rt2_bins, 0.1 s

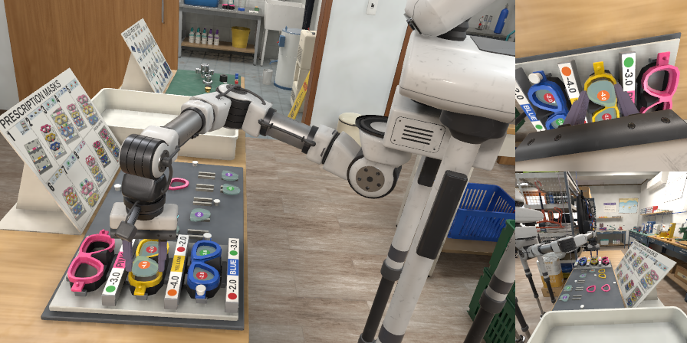R 600 364 79, 0 0 -100, 90 44 0, 48. Base. Camera 252 901 619, 25 -85 -46, -94 -33 11

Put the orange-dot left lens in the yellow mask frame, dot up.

0 128 128 125 128 128 130 156 128 128 128
